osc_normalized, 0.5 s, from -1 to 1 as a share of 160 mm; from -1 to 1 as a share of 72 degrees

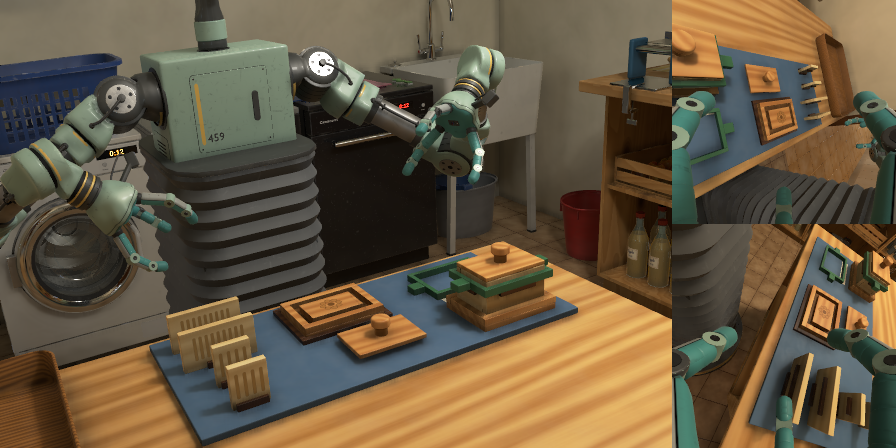R 353 -220 187, 3 75 -66, 100 -4 0, 93, tips 0 -57 147, 46 27 147, -46 27 147. L 462 249 256, 38 -74 -55, 27 -48 83, 139, tips 0 78 147, 67 -39 147, -67 -39 147. Base. Camera 1539 -467 622, -85 40 -35, 45 89 -8

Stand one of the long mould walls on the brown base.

[0.472, -0.013, -0.305, -0.296, 0.006, 0.011, -0.18, 0.000, 0.020, 0.001, -0.001, -0.004, -0.001, 0.001, -0.004, -0.001, 0.071, 0.123, -0.145, -0.124, 0.431, 0.532, -0.97, 0.000, 0.000, 0.000, 0.000, 0.000, 0.000, 0.000, 0.000, 0.000, 0.000, 0.000, 0.000]
